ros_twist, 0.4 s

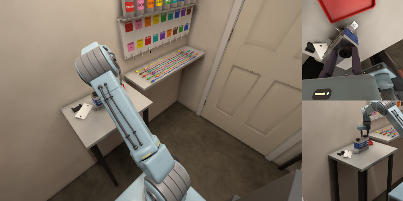R 643 -156 123, 0 0 -100, -56 -83 0, 38. Base. Camera -1 128 635, 52 -50 -69, -70 -72 0

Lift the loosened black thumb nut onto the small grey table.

twist: {linear: {x: -0.003, y: 0.012, z: 0.000}, angular: {x: 0.01, y: 0.00, z: -0.68}}
gripper: {position: 0.038}
cmd_vel: {linear: {x: 0.000, y: 0.000}, angular: {z: 0.000}}
